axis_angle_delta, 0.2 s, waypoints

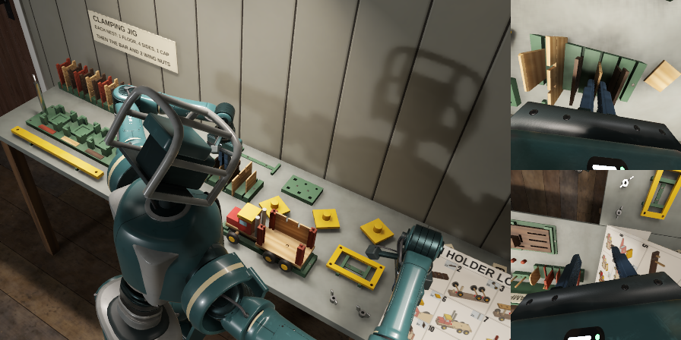R 389 -401 1043, 1 0 -100, 69 72 1, 56. L 382 349 874, 0 -1 -100, -42 91 -1, 8. Base. Camera -234 -693 1983, 43 59 -68, 83 -55 4

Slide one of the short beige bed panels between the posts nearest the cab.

right position: 0.0 0.0 0.0
left position: 0.0 0.0 0.0; gripper: 0.0
base: 0.0 0.0 0.0
